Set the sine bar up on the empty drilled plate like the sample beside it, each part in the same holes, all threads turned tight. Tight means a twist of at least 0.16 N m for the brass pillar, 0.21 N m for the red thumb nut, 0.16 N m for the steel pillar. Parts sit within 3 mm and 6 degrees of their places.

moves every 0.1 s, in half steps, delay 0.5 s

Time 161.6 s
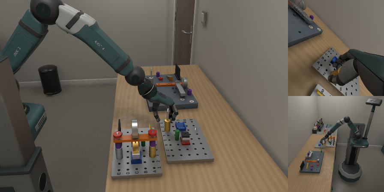C528 R518632449500600500600500508032t515525624i521569625m505575626e424521438

R549502513500498503500i500498500
R525502526499494501500i500501500
R502498533500494500500i500502500
R496498538501494499500i500502500
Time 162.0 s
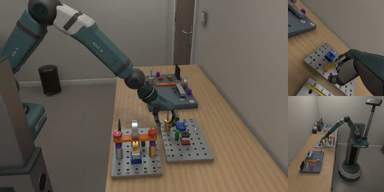C528 R518632440500600500600500502031t515525624i522575626m504567625e424520435

R501500540501494499500t505501500
R502500538500494500500t507505500
R487498530500494500500t506507499
R455500524500494500500t502504499
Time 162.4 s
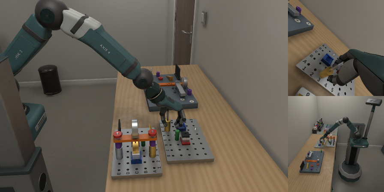C528 R525633442499600500600501503028t514525624i521567625m504569626e428524435

R449498508t499501500
R474498489500502500500t498499500
R500500473500506500500
R505502463500508500500
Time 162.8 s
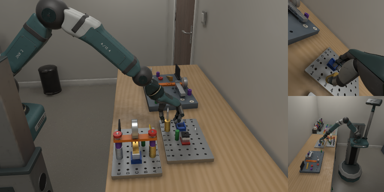C528 R524633449499600500600501508032t515522625i521569625m504569626e428524438

R501502453501508501500m499497499
R497504452501510501500m499493498
R497504454501508501500m500490497
R492502458499508501500i499493499m500493497
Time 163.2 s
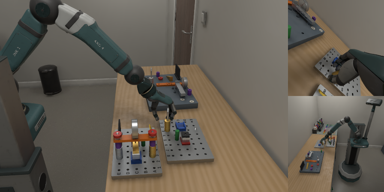C528 R517632451500600500600500510029t516525624i521569625m504570626e424521439

R507502472i499490499m500499500
R540500494500500500500i499491499m500502501
R549502513i500497500
R527500524500496500500i500501500
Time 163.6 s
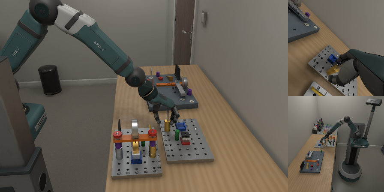C528 R519632444500600500600500504034t515525624i522575626m504573626e424521436

R502498533500494500500
R496498538500492500500i500502500
R501500540500492500500
R504500537500494500500t506506500
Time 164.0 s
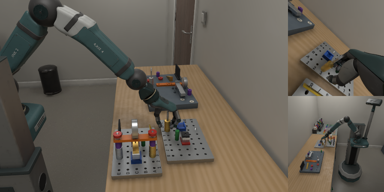C528 R521632439500600500600500501028t515525624i521567625m504568625e426522434

R486500529501496499500t505508500
R455500524501496499500
R448498511t500501500
R474498489500502500500t499499500
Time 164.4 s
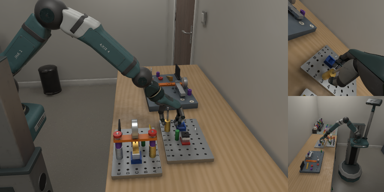C528 R524632445499600500600501505033t511520624i521568625m504569625e428524436

R499500472499504501500
R506502465499506501500t499499500
R503502455501508501500t499499500
R499502450501510501500m499493499
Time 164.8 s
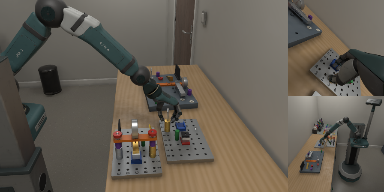C528 R520633452500600500600500509028t517526624i521569625m504569625e426522439

R496502453500508500500m499490498
R492502458499508501500i499493499m500493498
R507502472i499490499m500499500
R540500494i500491499m500502500
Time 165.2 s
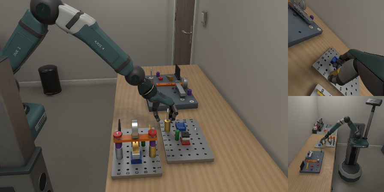C528 R518632449500600500600500508032t516525624i521569625m505575626e424521438

R549502513500498500500i500498500
R528502526500496500500i500502500m500501500
R504498534500494500500
R496498538500492500500
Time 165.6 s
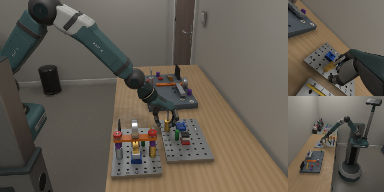C528 R518632440500600500600500502031t515525624i521574626m504567625e424520435

R498498540500492500500t505502500
R501500537501494499500t507506499
R486500529501496499500t506508499
R455500524500496500500t502504499
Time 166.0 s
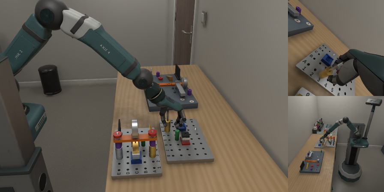C528 R525633442499600500600501503029t514524624i521567625m504569625e428524435

R450498510t499500500
R475498490500502500500
R500500473500506500500
R505502463500506500500
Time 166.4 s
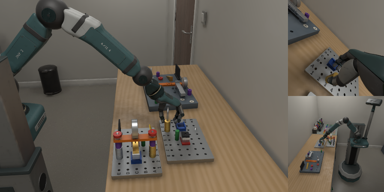C528 R524632449499600500600501508032t515522625i521569625m504569625e428524438

R500502455500508500500
R497502452500508503500m499493499
R497502454500508503500m499490498
R494504457501508501500i499493499m500492498
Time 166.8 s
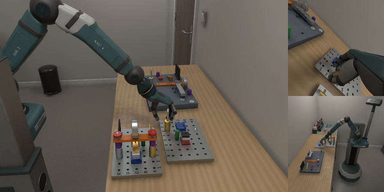C528 R517632451500600500600500509029t516525624i521569625m504569625e424521439

R492502467500506500500i499490499m500499500
Ri499491499m500502500
Ri500497500
Ri500501500
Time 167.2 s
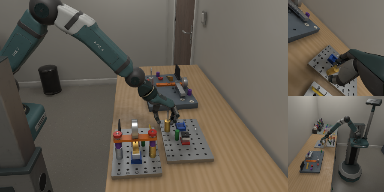C528 R518632444500600500600500505034t516525624i522576626m504573626e424521436

Ri500503500
R515500502
R543500510
R547502517500498500500
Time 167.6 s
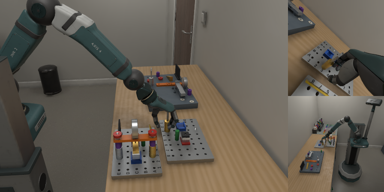C528 R517632438500600500600500501028t516525624i521567625m504568625e424520434

R525500526500494500500
R504498534500494500500
R496498538500494500500
R499500538500494500500
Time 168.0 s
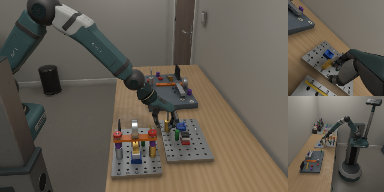C528 R519632438500600500600500501029t516525624i521569625m504569625e424521434

R502500538500494500500t505505500
R485500532500494500500t505507499
R455500524500494500500
R450498510t500501500
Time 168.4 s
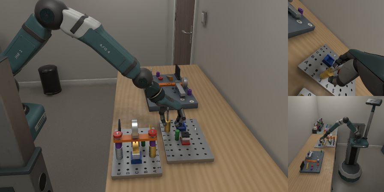C528 R524632443499600500600501504032t512522624i521569625m504569625e428524436

R474498489501502499500
R500500473500506500500
R505502463500508500500t499499500m500499500
R501502453501508501500m499497500
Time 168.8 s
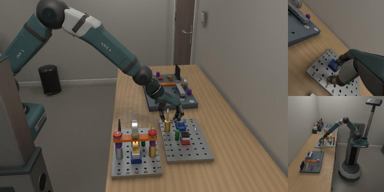C528 R523633450499600500600501509030t516524624i521569625m504569625e427524438

R497504452500510503500m499492499
R496504453500508503500i500498500m499489498
R492502458499508501500i499492499m500492498
R507502472i499489499m500499500
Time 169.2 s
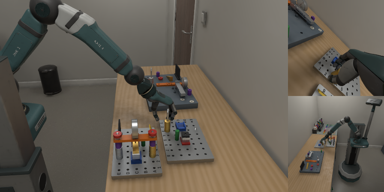C528 R518632450500600500600500509030t516525624i521569625m505572625e424520438

R540500494500500500500i499491499m500502500
R549502513i500498500
R527502524500496500500i500502500m500502500
R502498533500494500500
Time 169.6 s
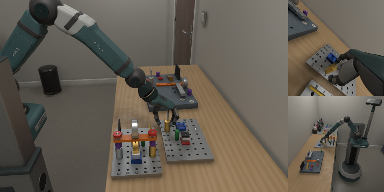C528 R518632442500600500600500503033t515524624i522577626m504569625e424521435

R496498538500492500500
R501498540500494500500t504502500
R502500536501494499500t506505500
R486500529500494497500t505508500
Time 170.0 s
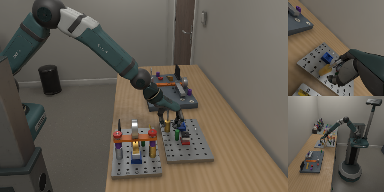C528 R524633440499600500600501502028t515524624i521566625m504568625e428524435

R455500524500494500500
R448498511t500501500
R475498490500502500500t499499500
R500500473500506500500
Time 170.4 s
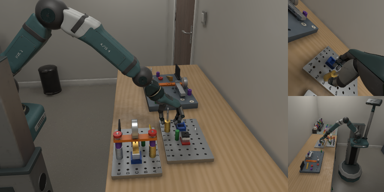C528 R524633447499600500600501507035t512519625i521569625m504569625e428524437

R505502463501508501500t499499500
R501502453501508501500
R499502450500508500500m499492499
R496502453500508500500m499490498
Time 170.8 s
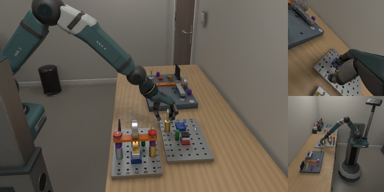C528 R517632452500600500599501510027t517526625i521569625m504569625e424521439

R491502457500508503500i499493499m500493498
R507502472i499490499m500499500
R541500495i499491499m500502501
R549502513500498500500i500498500
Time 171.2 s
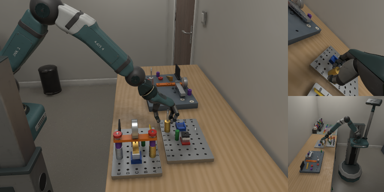C528 R518632446500600500600500506034t516525625i521570625m504577627e424521437

R527502524500496500500i500501500
R502498533500494497500i500503500
R496498538500492497500i500502500
R499500541500494500500
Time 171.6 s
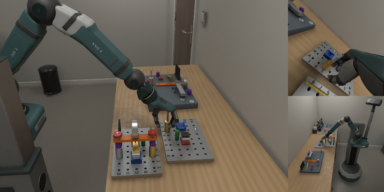C528 R518632439499600500600501501028t516525625i521569625m504567625e424521434

R502500538500494500500t506505499
R486500529500494500500t505507499
R455500524
R450498510t500501500
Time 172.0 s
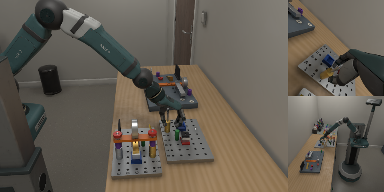C528 R524633443499600500600501504030t511523624i521568625m504569626e428524436

R474498489500502500500t499499500
R499500472500504500500
R505502463500506500500
R504502451500508500500
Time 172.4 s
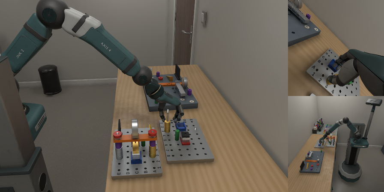C528 R523633450499600500600501509029t516524624i521569625m504569626e427524438

R504502438501510501500m497499499
R504502429501512501500
R497502439501510501500m497489497
R506502462i498492499
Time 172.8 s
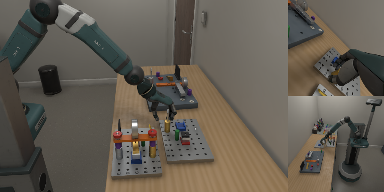C528 R517632451500600500600500509029t516525624i521569625m506569626e424520438

R539500492i499493499m500499500
R549502515500498500500i500498500m500501501
R527500527500494500500
R494500529500494497500i500501500
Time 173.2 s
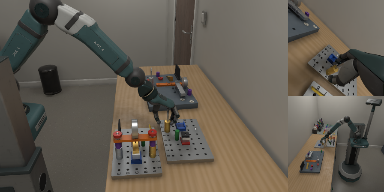C528 R519632443500600500600500504035t516524624i523576626m504572626e424521436

R475504526500496494500i500501500
R476506519496490493500t503502500
R487504509488482495500
R494502503483476496500t500501500
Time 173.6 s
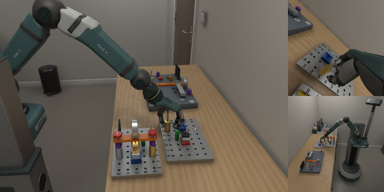C528 R524633440499600500600501502029t516524624i521568625m504568625e427524435

R499500501480474496500
R498500504479472495500
R498502504479474495500
R497502503481474493500
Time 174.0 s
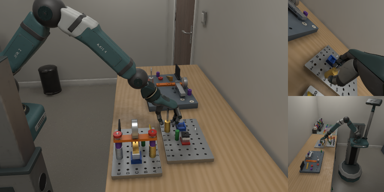C528 R521633445503600499600497507030t515524624i521569625m504569625e426522437

R497502503481476493500
R496500504482476492500
R496500504482478492500
R497500503486482494500
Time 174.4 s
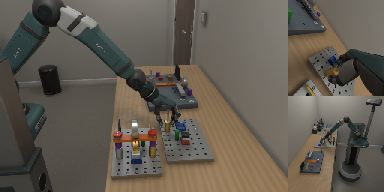C528 R521633446508599486596496526029t515525624i521569625m504569625e426522437

R500500500493492495500
hold
hold
hold
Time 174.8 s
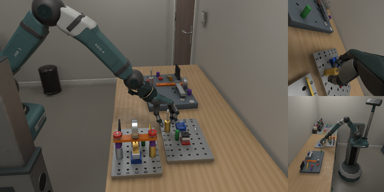C528 R520634446516595474590496544029t515525624i521569625m504569625e425522438

R499500499t500504500i500496500m500495500
hold
R499500499t500504500i500495500m500494500
R499500499501502501500t500503500i500501500m500500499
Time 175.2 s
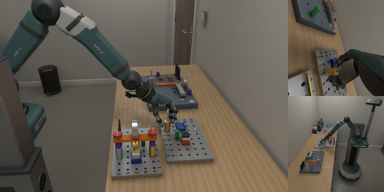C528 R520634446522593469586496551029t515525624i521569625m504569625e425521438

R499500499508510506500t500503500i500501500
R500500497516520509500t500503500
R502498496521526508500t500503500
R502498496521526508500t499503500m501500500
R502498496521528508500t500499500i500498500
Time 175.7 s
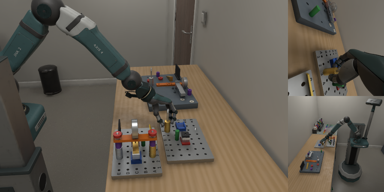C528 R520634446522593470586496551022t516529624i521566626m504565626e425521438

R504498496522528507500t501507498i500493498m500496499
R503498495522530504500t502516495i500487497m500493498
R500498494522530504500t502518494i499487496m500493498
R500498494522530504500t502514495i499490497m500496498
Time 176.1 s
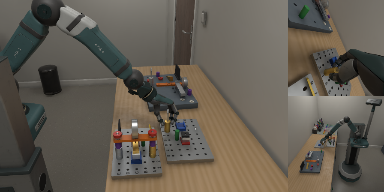C528 R520634445513597478593496537021t516532624i521568626m504567625e425522438

R500498494523530501500t503516494i499489496m500495498
R500498494523530498500t504518493i499488496
R499498493523530498500t506520493i499487496m501493498
R500498492524530497500
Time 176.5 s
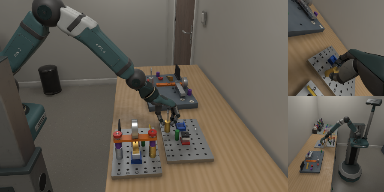C528 R521634445505600493599496516017t515534624i522565625m504566625e426522437

R500498492523530496500
R498498491523530496500t509520493
R498498491523528493500
R499498490522528491500t511520492m500491497
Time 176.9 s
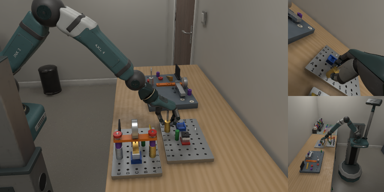C528 R521634446504600508600497494016t511534623i522565625m504567625e426522436

R498498489520524493500
R498498491514516495500
Ri497486495
hold
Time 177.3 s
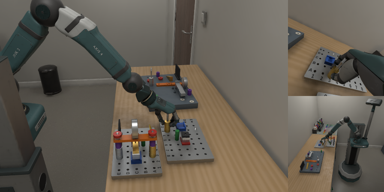C528 R521634446510597523596497473016t511535623i523564625m504567625e425522436

hold
R501498499491490502500t505510497i499493498m500496499
R504498502481480506500t500501500i501500500m501500500
R503498503477474507500t500498500i501502500m500502500
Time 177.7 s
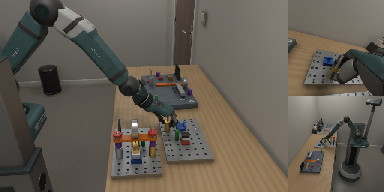C528 R521634445518593533591497459016t513535623i523565625m504566625e425521435

R504498504478474506500t500497500i500504500m500505500
R501498504478474506500t500493500i499505500m500506500
R501498504477472504500t501492500m500504500
R501500504479470503500m500499500
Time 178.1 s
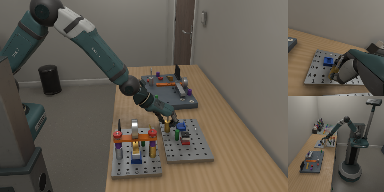C528 R521634445515594530593497464017t513534623i522565625m504566625e425521435

R501500504477470502500t502497501i499500500m500498500
R500500506479470500500
R498500504477470499500
R498500504477470499500
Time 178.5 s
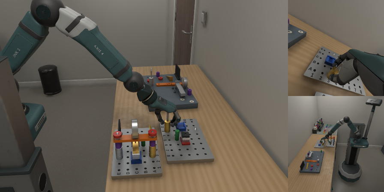C528 R521633446506599516598497483028t513528624i522570625m504572625e425522436

R498500504479472497500
R500500503487482498500
hold
hold
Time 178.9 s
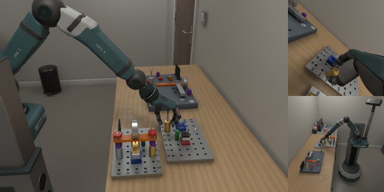C528 R521634446504600500600496506032t515523625i521570625m504570625e426522437

Rt500506500i500495500m500496500
hold
Rt500506500i500494500m500495500
Rt500505500i500494500m500495500
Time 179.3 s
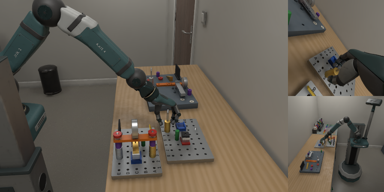C528 R521633446506599489597497522032t515523625i521570625m504570625e426522437

Rt500505500i500494500m500501500
Rt500501500i500498500m500499500
Rt501510497i499494498m500496499
Rt501516494i499490496m500493498
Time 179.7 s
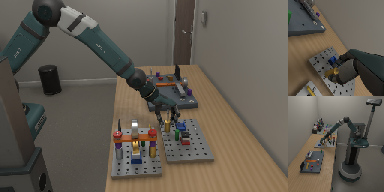C528 R521634446506599489597497522023t515528625i521566626m504567625e426522437

Rt501516494i499489496
Rt501517495i500488496m500493498
R500500500503502500500
R499498499510512502500
R500498497517522504500
R500500494521528503500
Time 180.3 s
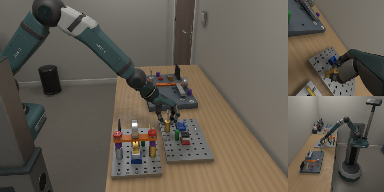C528 R521634446506599489597497522017t515532624i521562625m504565625e426522437

R500500494523530501500m501493497
R500498494524532500500t504518494i498489496m501492497
R500500494523532498500t505520493i498488496m501491497
R499500493521530497500t505522492i498487495m500490496
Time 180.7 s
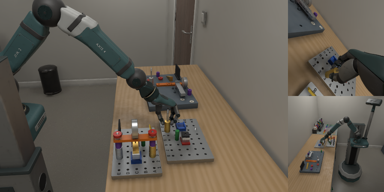C528 R521633446504600493599497516016t514532624i522562625m503565626e426522437

R496500493523528496500
R496500493523528496500t505522492m500489496
R496500490523528496500
R496500490523526493500
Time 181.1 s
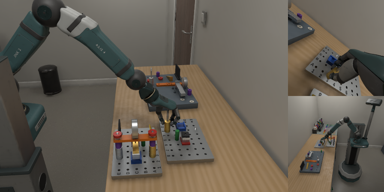C528 R521633446504600509600497494015t514533624i522560625m504565625e426522437

R495500491520524493500
R495500491514516495500
Rt502518493m501487496
R495498491t502519493i499489496m501486495
